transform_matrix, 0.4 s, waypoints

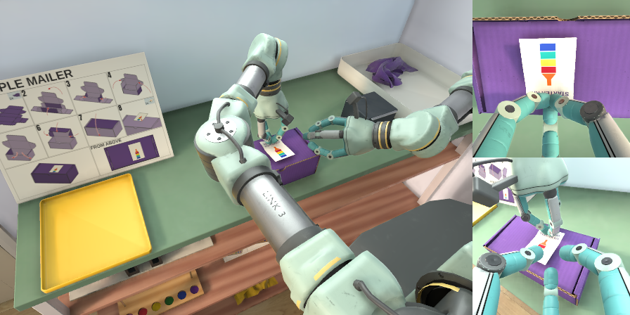R 497 -22 148, 73 51 -45, 19 -79 -59, 24, tips 0 -19 146, 17 10 146, -18 10 147. L 584 45 95, -12 -6 -99, -50 87 1, 0, tips 0 4 146, 6 -5 147, -6 -5 146. Base. Camera 68 387 665, 62 -29 -73, -42 -91 0
right matrix: 0.654 0.187 0.733 0.497 -0.346 -0.788 0.509 -0.022 0.673 -0.586 -0.450 0.148; gripper: 0.024; thumb: 0.000 -0.019 0.146; index: 0.017 0.010 0.146; middle: -0.018 0.010 0.147
left matrix: -0.859 -0.498 -0.121 0.584 -0.495 0.867 -0.059 0.045 0.134 0.009 -0.991 0.095; gripper: 0.000; thumb: 0.000 0.004 0.146; index: 0.006 -0.005 0.147; middle: -0.006 -0.005 0.146
base: 0.000 0.000 0.000

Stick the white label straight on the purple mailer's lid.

right matrix: 0.527 0.415 0.742 0.512 -0.255 -0.755 0.604 -0.112 0.811 -0.508 -0.292 0.176; thumb: 0.000 -0.020 0.146
left matrix: -0.859 -0.496 -0.125 0.584 -0.493 0.868 -0.059 0.045 0.138 0.011 -0.990 0.087; thumb: 0.000 -0.007 0.141; index: -0.009 0.005 0.137; middle: 0.007 0.004 0.137
